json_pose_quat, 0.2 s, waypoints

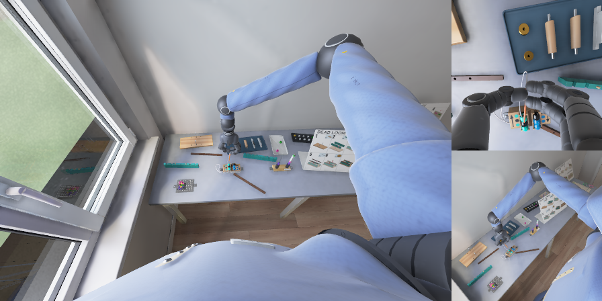R 722 -90 60, 0 -7 -100, -19 -98 7, 0, tips 0 -10 159, 15 7 161, -15 8 160. Camera 132 -11 847, 61 -5 -79, -9 -100 0
{"arm": {"position": [0.722, -0.090, 0.060], "rotation": [0.037, 0.995, -0.096, 0.002], "gripper": 0.000, "thumb": [0.000, -0.010, 0.159], "index": [0.015, 0.007, 0.161], "middle": [-0.015, 0.008, 0.160]}}

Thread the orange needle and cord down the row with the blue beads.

{"arm": {"position": [0.728, -0.107, 0.049], "rotation": [0.045, 0.998, -0.031, 0.001], "thumb": [0.000, -0.003, 0.155], "index": [0.015, 0.002, 0.158], "middle": [-0.015, 0.003, 0.158]}}
